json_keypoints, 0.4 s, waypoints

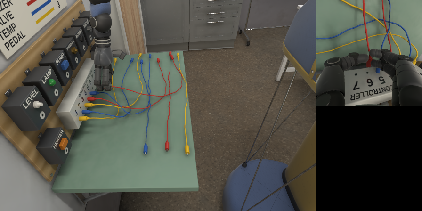R 832 -156 896, 12 24 -96, -2 97 24, 3, tips 0 -13 159, 15 9 159, -15 15 161. Base. Camera 534 523 1410, 10 -73 -67, -99 -4 -9
{"arm": {"points": [817.5, -185.5, 1011.0, 832.3, -167.2, 892.8, 831.8, -145.3, 898.3], "thumb": [0.0, -13.1, 159.0], "index": [15.2, 9.3, 159.5], "middle": [-15.2, 14.7, 161.0]}, "base": [0.0, 0.0, 0.000]}

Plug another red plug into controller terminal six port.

{"arm": {"points": [820.8, -188.1, 1010.1, 840.6, -167.7, 893.0, 839.6, -148.1, 898.0], "thumb": [0.0, -4.9, 153.8], "index": [15.2, 4.9, 156.9], "middle": [-15.2, 4.8, 156.7]}, "base": [-0.4, 0.4, 0.000]}
